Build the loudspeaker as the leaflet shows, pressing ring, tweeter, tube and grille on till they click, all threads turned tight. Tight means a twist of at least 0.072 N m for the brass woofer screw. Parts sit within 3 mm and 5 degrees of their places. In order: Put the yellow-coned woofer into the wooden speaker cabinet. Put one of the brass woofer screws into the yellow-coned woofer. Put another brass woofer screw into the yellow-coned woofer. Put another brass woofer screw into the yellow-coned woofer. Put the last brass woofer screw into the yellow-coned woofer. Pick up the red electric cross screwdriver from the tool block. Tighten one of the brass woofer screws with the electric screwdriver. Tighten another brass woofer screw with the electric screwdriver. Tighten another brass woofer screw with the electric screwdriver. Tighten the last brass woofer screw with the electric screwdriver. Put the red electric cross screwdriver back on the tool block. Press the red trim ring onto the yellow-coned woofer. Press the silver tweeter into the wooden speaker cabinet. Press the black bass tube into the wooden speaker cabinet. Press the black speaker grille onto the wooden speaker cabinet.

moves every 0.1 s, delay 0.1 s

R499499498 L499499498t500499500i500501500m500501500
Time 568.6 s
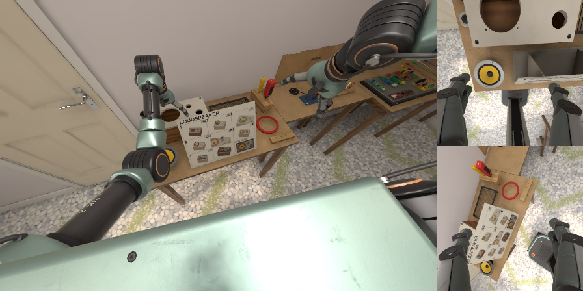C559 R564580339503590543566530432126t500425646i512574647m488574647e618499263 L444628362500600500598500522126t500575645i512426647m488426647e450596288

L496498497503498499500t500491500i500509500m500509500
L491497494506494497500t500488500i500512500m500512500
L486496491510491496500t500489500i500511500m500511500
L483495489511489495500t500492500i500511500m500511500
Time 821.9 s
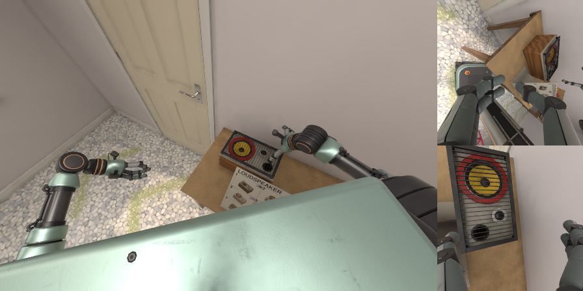C559 R568648338494589546551463578126t500409635i512590636m488590636e625593252 L419653306564575519568434530016t500517645i512484647m488483647e393613217

hold
hold
hold
hold
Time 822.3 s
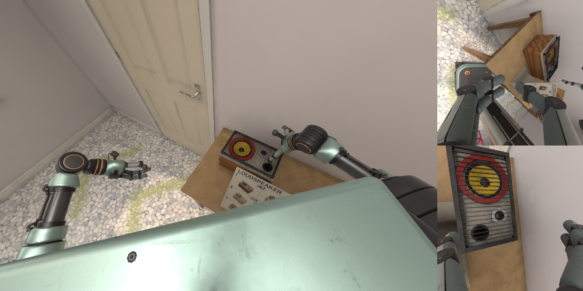C559 R568648338494589546551463578126t500409635i512590636m488590636e625593252 L419653306564575519568434530016t500517645i512484647m488483647e393613217

R500499499
hold
hold
hold
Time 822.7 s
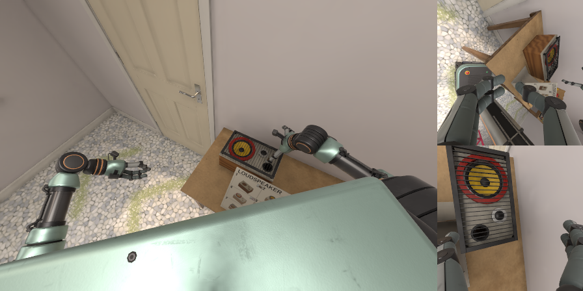C559 R568648338494589546551463578126t500409635i512590636m488590636e625593252 L419654306564575519568434530016t500517645i512484647m488483647e393613216

done
